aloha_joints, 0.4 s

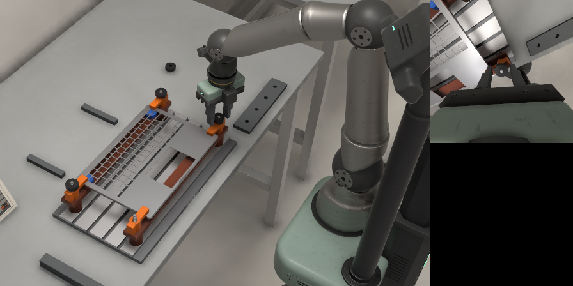R joints 13 3 15 125 -1 53 25, 405 9 102, 0 0 -100, -39 -92 0, 39. Torso joints 448. Base. Camera -190 1128 1349, 32 -60 -73, -85 -52 5
[0.233, 0.051, 0.264, 2.174, -0.015, 0.921, 0.437, 0.36, 0.448, 0.000, 0.000, 0.000]

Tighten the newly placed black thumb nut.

[0.255, 0.051, 0.287, 2.172, -0.018, 0.922, -0.506, 0.36, 0.448, 0.000, 0.000, 0.000]
